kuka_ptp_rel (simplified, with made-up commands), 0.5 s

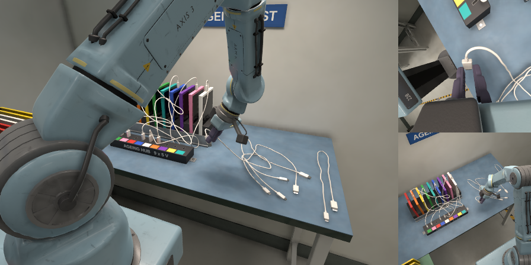R joints 26 43 13 112 13 48 -117, 505 -46 938, -7 47 -88, 92 -32 -24, 14. Torso joints 592. Camera -77 -248 1271, 82 34 -45, 38 -92 0

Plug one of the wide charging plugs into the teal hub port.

PTP_REL {A1 2.21, A2 13.52, A3 15.86, A4 -6.32, A5 5.19, A6 -9.08, A7 -15.67}
GRIP(0.0)
